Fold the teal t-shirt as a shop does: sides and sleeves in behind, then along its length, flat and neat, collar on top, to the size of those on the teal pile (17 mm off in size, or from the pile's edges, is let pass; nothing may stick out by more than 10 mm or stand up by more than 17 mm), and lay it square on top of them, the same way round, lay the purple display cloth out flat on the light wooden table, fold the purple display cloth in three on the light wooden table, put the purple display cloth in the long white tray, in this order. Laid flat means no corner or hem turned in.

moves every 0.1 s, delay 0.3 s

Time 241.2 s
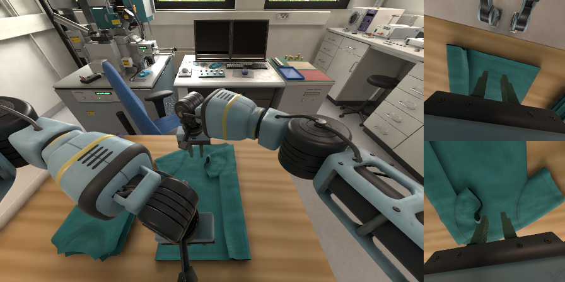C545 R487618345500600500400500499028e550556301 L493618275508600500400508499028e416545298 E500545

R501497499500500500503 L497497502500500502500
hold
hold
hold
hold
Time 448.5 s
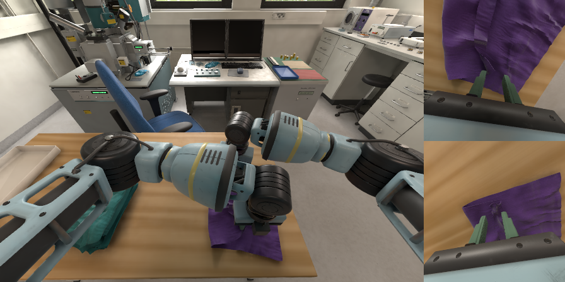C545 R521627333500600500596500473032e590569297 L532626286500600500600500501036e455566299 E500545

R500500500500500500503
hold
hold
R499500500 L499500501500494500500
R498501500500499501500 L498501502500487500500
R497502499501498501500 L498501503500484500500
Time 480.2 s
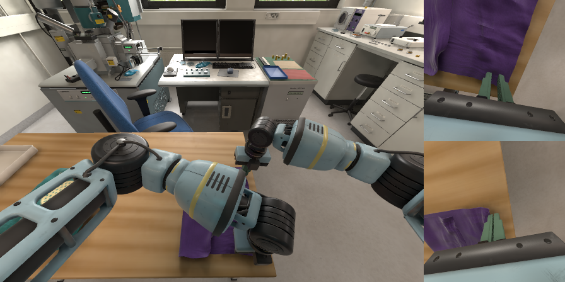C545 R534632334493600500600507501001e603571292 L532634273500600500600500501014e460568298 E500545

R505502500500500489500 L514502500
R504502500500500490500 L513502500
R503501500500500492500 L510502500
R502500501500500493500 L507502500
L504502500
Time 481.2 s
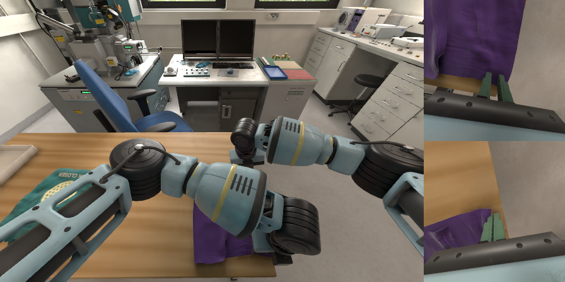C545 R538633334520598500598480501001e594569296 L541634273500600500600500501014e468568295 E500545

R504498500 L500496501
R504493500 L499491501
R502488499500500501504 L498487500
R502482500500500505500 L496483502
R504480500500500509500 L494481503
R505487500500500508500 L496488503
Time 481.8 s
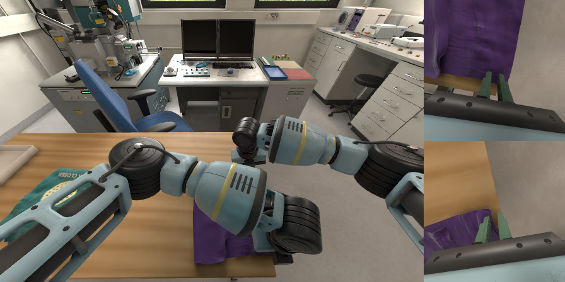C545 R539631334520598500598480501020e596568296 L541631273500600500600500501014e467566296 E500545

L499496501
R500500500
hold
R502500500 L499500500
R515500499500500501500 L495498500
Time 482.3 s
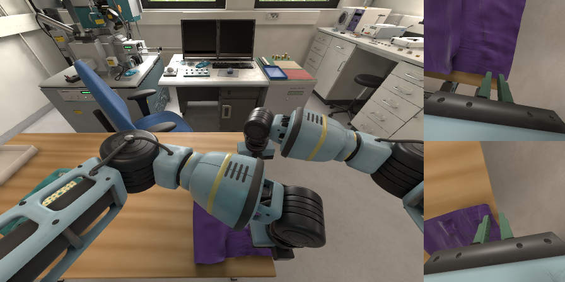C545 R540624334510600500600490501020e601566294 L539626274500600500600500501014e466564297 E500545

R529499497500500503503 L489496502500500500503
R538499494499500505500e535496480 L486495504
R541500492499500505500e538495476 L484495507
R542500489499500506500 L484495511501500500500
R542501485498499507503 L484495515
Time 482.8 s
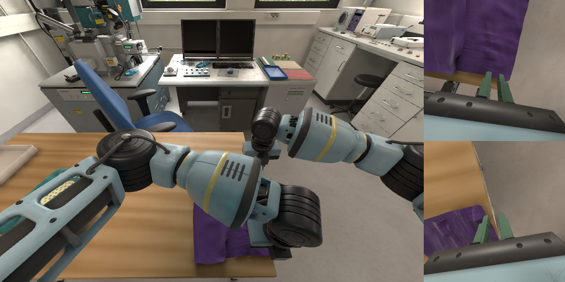C545 R549624333507600500600493501023e611566289 L536624274500600500600500501017e462563298 E500545

R541500481498499507500 L484494520501499500500
R539501477497500508500 L485495524502499500504e481491504
R535502473496500509500 L487496529e484491503
R532504469496499509504 L489496533502500500505e484491503
R527505465496499510500 L491497536502499500500
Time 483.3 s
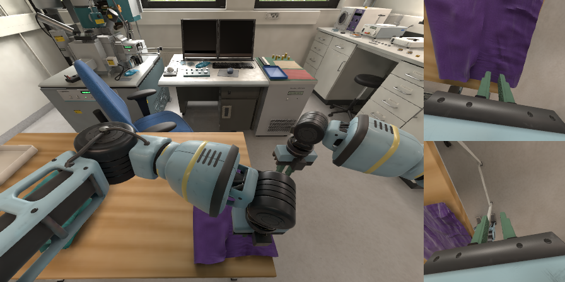C545 R571624326495600497600505502026e631564271 L527622282500600502600500502017e452560301 E500545

R521505463496499511500 L493497539503499501500
R514505461496499511500 L496498541503499500500
R508506460496499511504 L499500542503499500504
R500506461496499510500 L502501542503499500500
R495506462497499510500 L505502540503499500500
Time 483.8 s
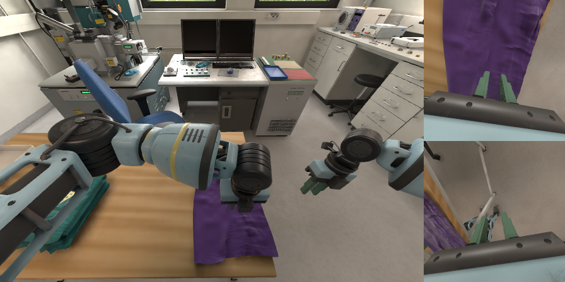C545 R586626308477597490597524502030e644561249 L523620301499600506600500503023e445557302 E500545

R489506464497499510500 L508503537503499500500
R484506467497500510504 L511504534503499500503
R479506470498500510500 L513504529503499500500
R476506473499500509500 L514504525
R473506478499500508500 L516505520502500500500e524499496
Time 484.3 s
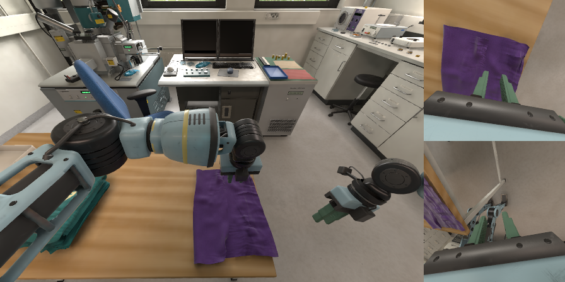C545 R584629288459590484591542502038e649557235 L525621323499599511600500505030e451558301 E500545

R471505482500500507500 L517505516
R471504486501500506500 L517505512
R472503489501501506503 L516505508501499500503
R473502493501501505500 L515505505
R476502495501501504500 L514505502
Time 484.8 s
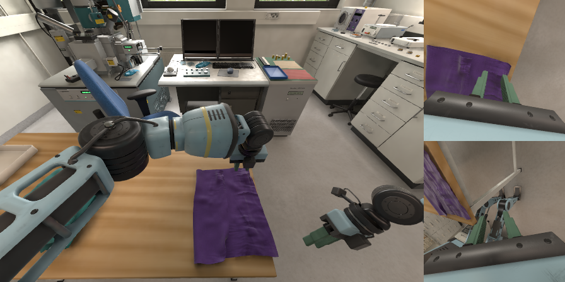C545 R570632275446583483584555501038e649558233 L533623334499599514600500506030e463558299 E500545

R485501497
L503501500
hold
hold
hold
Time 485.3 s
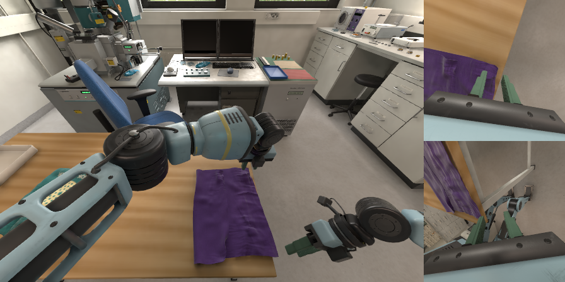C545 R559633272440579485580560501041e648562236 L539625336499599514600501506033e470560296 E500545

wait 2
R495500500e499500505 L500504501500501500497
R489501501500500500497e497504510 L501508501500502500494
R484501501e497506512 L502511501500503500500
R483501500 L502512502500503500497
R483500500 L502511502
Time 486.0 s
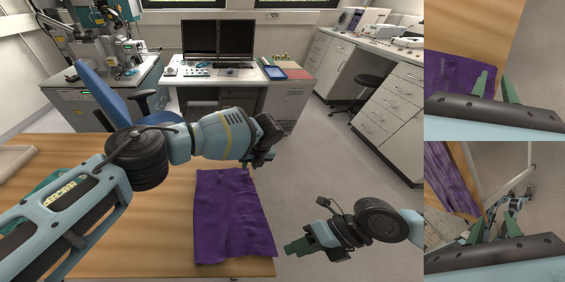C545 R557634272441579485580560501038e648562238 L539627336499599515600500505027e471561296 E500545

R485501500500500500496 L501509502500502500500
R488502500 L500508501
R492503500500500500496 L500507500
R495503500 L500505500
L501503500
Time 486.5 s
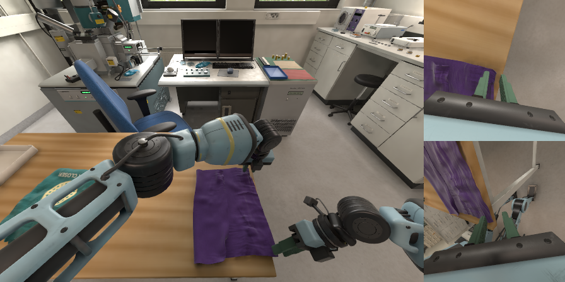C545 R548634272441579484580560501034e645567244 L540633337499599514600500501024e473564294 E500545

R499501500 L500502500
hold
L500501500
hold
hold
Le498507499
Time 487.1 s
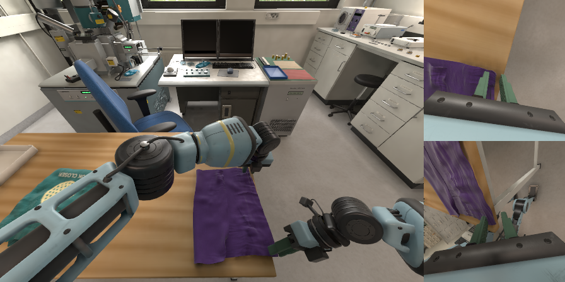C545 R547635272441579484580560501030e645568245 L540634337499599515600500501024e473565294 E500545

Le498511498
R500500500500500500495 L500501500500500500496e498512497
L499501500e499509498
R499499500500500500495 L498502500500500501494e501506498
R498498500 L498502500500500502500e502504498
R497499500500500500495 L498502500500500501496
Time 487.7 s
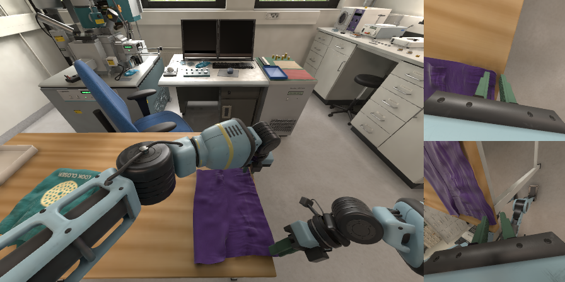C545 R547635272441579484580560501025e645568245 L540634337500599515600500501020e473569293 E500545

R497498501 L497502500
R498499501500500500492 L498502500500500500496
R498498500500500500492 L497502500
R498500500500500500494 L498502500500500500494
R497499500 L497502500
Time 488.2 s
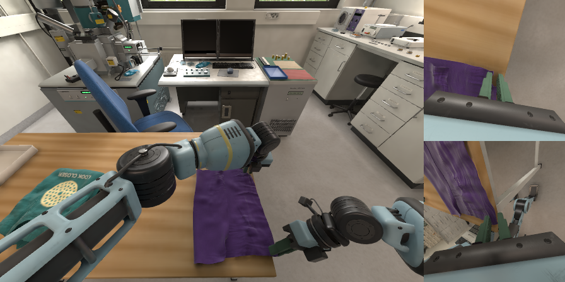C545 R546634272440579485579561501006e644568246 L539634337498599515600502501006e472570293 E500545

R497499500 L496502500
R498499500
hold
hold
hold
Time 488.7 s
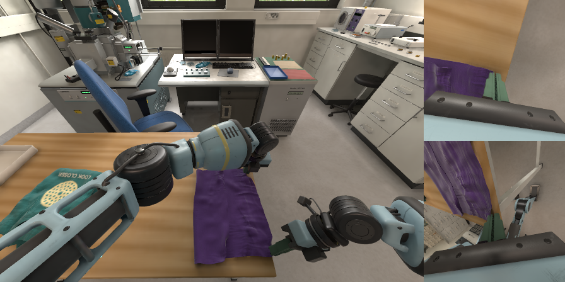C545 R545633272440579485579561501002e644568247 L538634337498599515600502501002e470570294 E500545

hold
R499495501498499497500 L499496500500499499500
R498490501497497494500 L498490500500499498500
R496485500497497493500 L497484501499500497500
R495482499496498492500 L495482500499500496500
R491479499496498491500 L492479500499500495500
R487478500497497490500 L489478500499499495500
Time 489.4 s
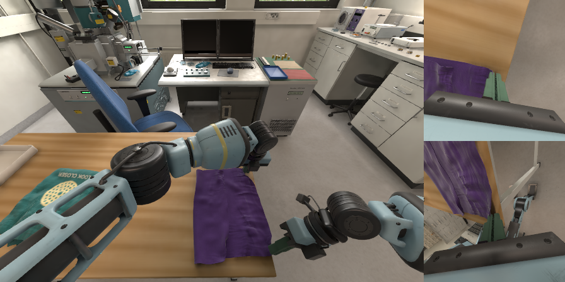C545 R544630272445581481583556501002e642569251 L537631337500599515600500502002e467569295 E500545

R483479500497498489500e478498539 L486479500499499494500
R481481499497499487500 L483482499499500494500
R478484499498499486500 L480484499499500493500
R476486499499499486500 L479486499499500493500
R474489499499499485500 L477488499499500493500
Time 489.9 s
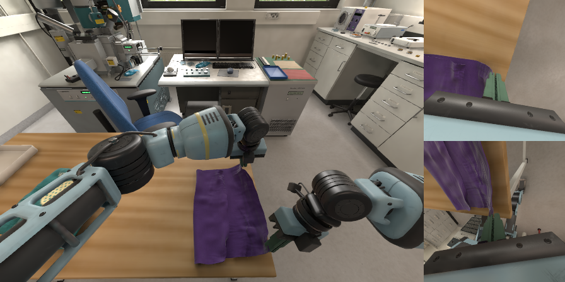C545 R538619272461589475592540502002e632568269 L532620337509599513599490502002e454567299 E500545

R472492498500499485500 L476492498499500492500e462502500
R471495498501499484500 L475496499500499492500
R471499499501500484500 L474499499500499492500
R471503499501500484500e439491527 L474504498499500492500
R472507498502500485500 L475507499499500492500
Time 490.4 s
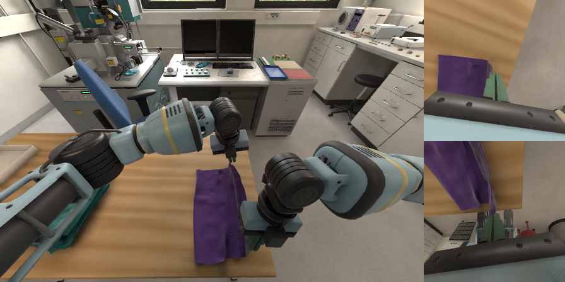C545 R524613271488596473599514503002e605566292 L520614336523597512597477503002e434568299 E500545

R473511498503499485500 L476511499499500492500
R475514498504499486500 L478513499499500493500
R477516499504499486500 L479516499500500493500
R478517500504499487500 L481518499500500493500
R480518499504498488500 L483519499500500493500
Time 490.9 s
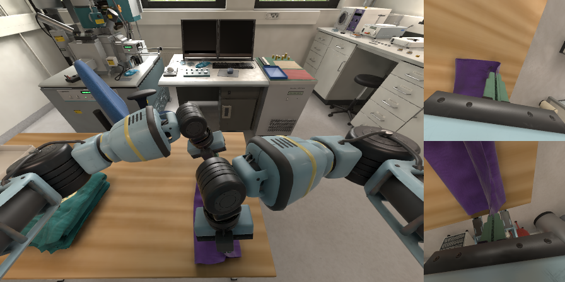C545 R509617270516596477599484504002e573564302 L506617335536592512593463504002e416575294 E500545

R484518499505498489500e458495496 L486518499499500494500
R488516499504498490500e464489496 L489517499499500495500
R492513500502499492500e471493495 L492514500500500496500
R495510500501499493500 L496510500500500496500
R498507500501500494500 L498507500500500497500
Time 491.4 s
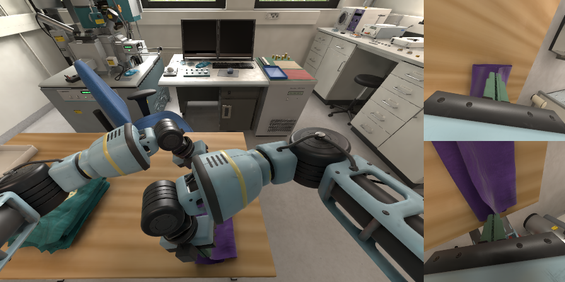C545 R499626269539591486592462504002e549562300 L497627335547588511588452504002e406582287 E500545

R499503500500500496500
R500501500
hold
hold
hold
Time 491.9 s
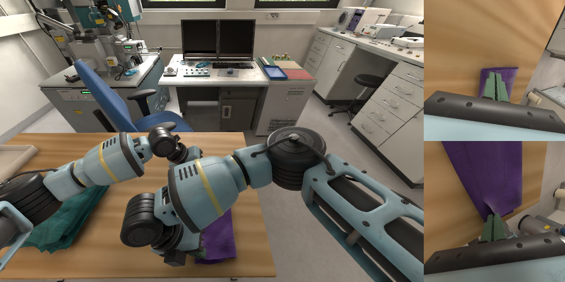C545 R497630269548587488588452504002e542563298 L496631335551585511585448504002e404584284 E500545

R502499500500500500511 L502498500500500500511
R502497500 L502497501
R496497500 L496497501
R489497500500500500503 L489497500499500499503
R484495500 L484495499
R484493500 L483493499500500500500
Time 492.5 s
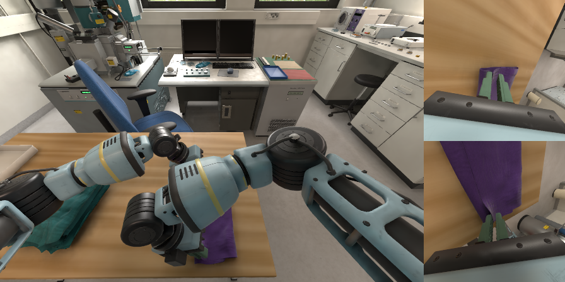C545 R497629269548587488588452504013e542563298 L496630335551585511585448504013e404584285 E500545

R489492500500500502500 L486492499500498501500
R495492501500500504500 L489492497500497501500
R498492502501500506500 L488491495500496501500
R499492502501501507506 L485490494499495501505
R501491503500501507500 L481488491499493501500
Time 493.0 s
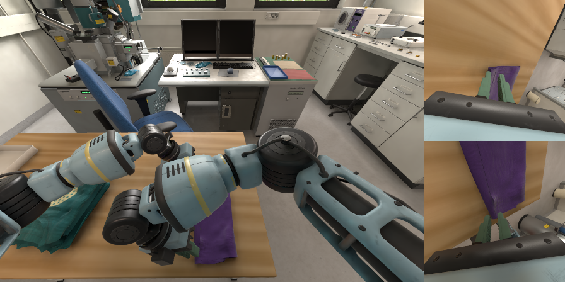C545 R491626269547588487588454504016e539561297 L489627334551585511585448506016e398582282 E500545

R503491505500500508507 L479487488499492502500e479488489
R505492506501500509500 L476487485499492502500
R507493507501501510508 L473487483498491502505
R509494509501501511500 L470488479498490502500
R512495511501500511510 L469487477498489502503
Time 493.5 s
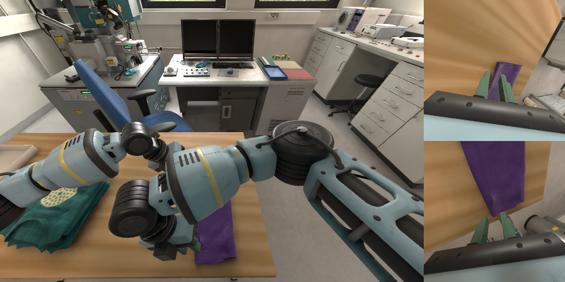C545 R491621271534593488594466504028e547559300 L479620329547587516585450516021e388577276 E500545

R514497512501500510500 L469488476498489502500
R515498513501501510509 L469489475499489503503
R516499513500501510500 L469490475499489503500
R516500512500500509507e536499499 L471491476498490502500
R515502511501500507500 L475493479498492502500
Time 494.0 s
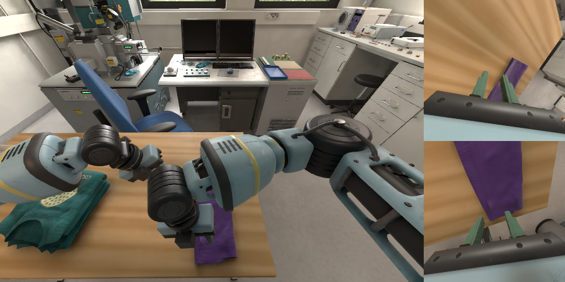C545 R497619277515598490599485502052e566558303 L463614317541589522582454534032e374571263 E500545

R512501510501501506500 L479494482499493502500
R507500506 L488497490499495501500
R503501502500500501500 L496500497499498500503
hold
L500500500
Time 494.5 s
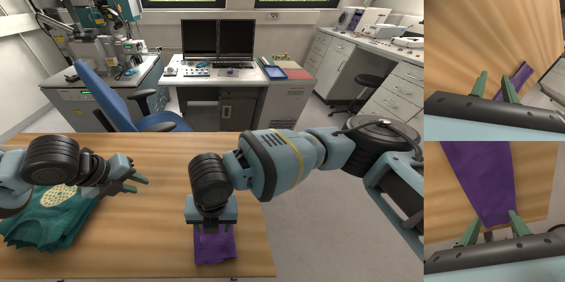C545 R505618283501600490600499501062e581558302 L449609306533591527577458548032e366564250 E500545

hold
hold
hold
R500503500
R500507501501500500497
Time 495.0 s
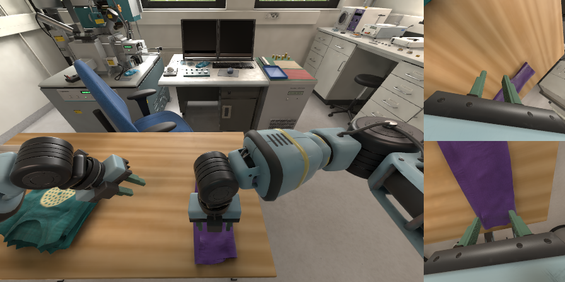C545 R505619283500600490600500501062e581558302 L449609306533591526576458549035e365564250 E500545

R501510501
R501512500
R501513500501500500500
R501514501502500500500
R501514501
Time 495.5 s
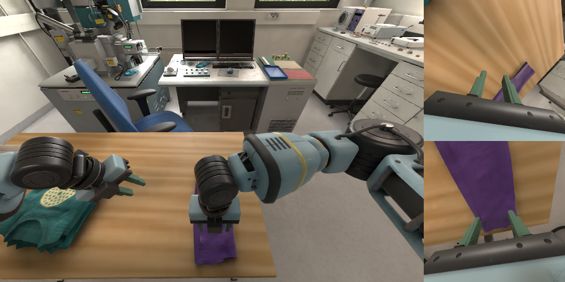C545 R505623283500600491600500501059e581560301 L449609306533591526576458549035e366564250 E500545

R501513501501500500497
R501511501501500500500
R500508501
R500504500
hold
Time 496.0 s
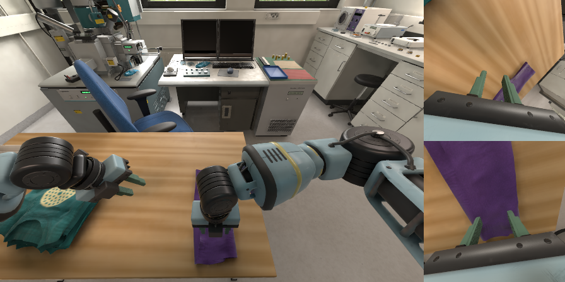C545 R506630283500600493600500501056e581564301 L449609306533591526576458549035e366564250 E500545

hold
hold
R500505500
R500509500
hold
R500502500
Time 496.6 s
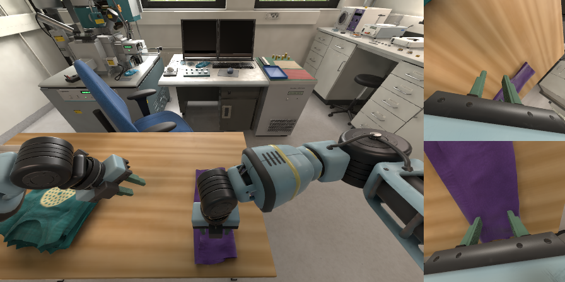C545 R506631283500600494600500501056e581565300 L449609306533591526576458549035e366564250 E500545

hold
hold
R500502500
R500503500
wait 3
R500502500
hold
hold
R500502496
R500502491
R500502486
R501502483500500500500
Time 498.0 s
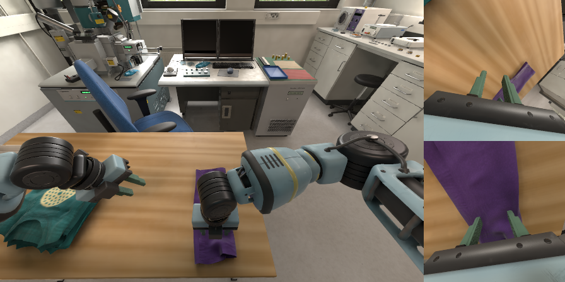C545 R505633283500600494600500501056e581566300 L449609306533591526576458549035e366564250 E500545

R501502480
R500502480
R500502481
R500502481
R500502484e495501500
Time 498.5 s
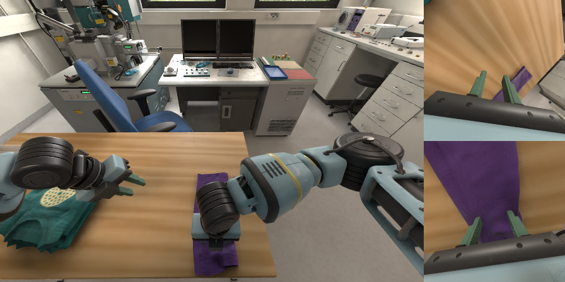C545 R506633275500600495600500501056e579568300 L449609306533591526576458549035e366564250 E500545

R500502487
R500502492
hold
hold
hold
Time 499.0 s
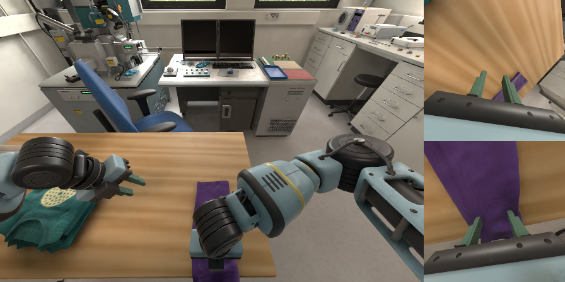C545 R506633268500600495600500501056e577569300 L449609306533591526576458549035e366565250 E500545

R500498499
R500494499
R500488501
R500482503500500500494
R501478506
R502477508
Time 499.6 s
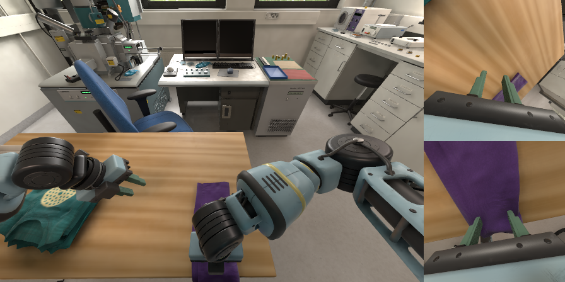C545 R506631268500600494600500501056e577567301 L449609306533591526576458549035e366565250 E500545

R502485506
hold
hold
hold
hold
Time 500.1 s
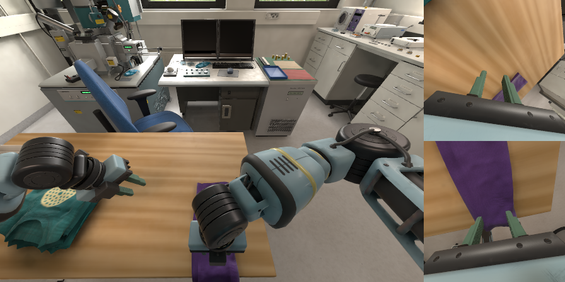C545 R506622270500600494600500501050e578562301 L449609306533591526576458549035e366565250 E500545

hold
B497500500
B488500500
B474499500
B461499500
L500498496 B450499500
B442499500
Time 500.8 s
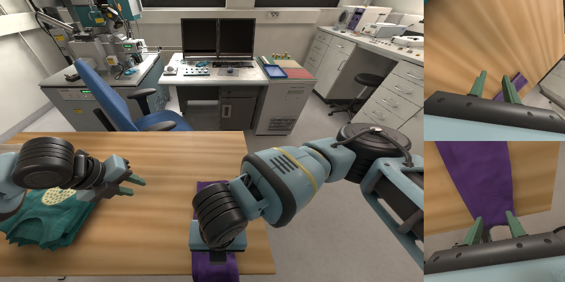C545 R506622270500600494600500501050e579562300 L449610305533591526576458549035e366564249 E500545

B438498500
B437498499
B439498499
B444499500
B453499500
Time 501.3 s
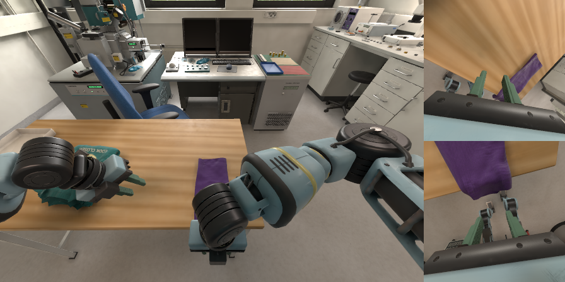C545 R506622271500600494600500501050e578562302 L449609306533591526576458549035e366565250 E500545

B464499500
B477499500
B490500500
hold
hold
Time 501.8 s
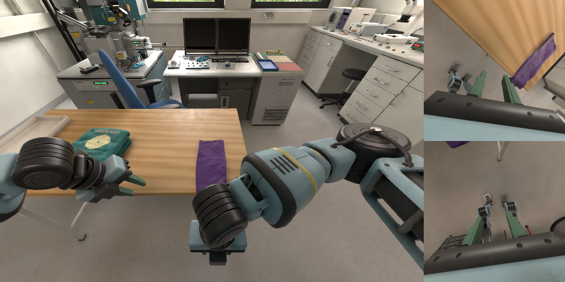C545 R506622271500600495600500501050e578562302 L449609306533591527576458549035e365565251 E500545

hold
hold
hold
hold
hold
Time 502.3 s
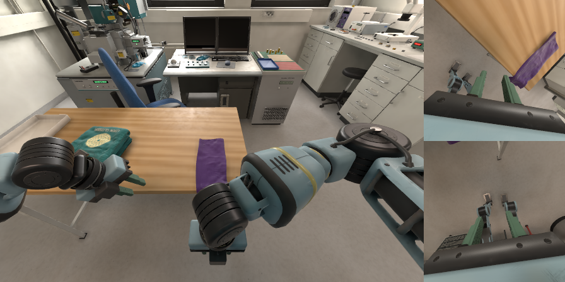C545 R506622270500600494600500501050e578562301 L449609306533591526576458549035e365565250 E500545

R502501503502502503500 L503503500502499499500
R504502507504504505500 L506505499503498497503
R505503509504505507500 L508506499504498496500
R505504509505505508503 L508507500505498495500
R506504510506506509500 L509508499505497495500
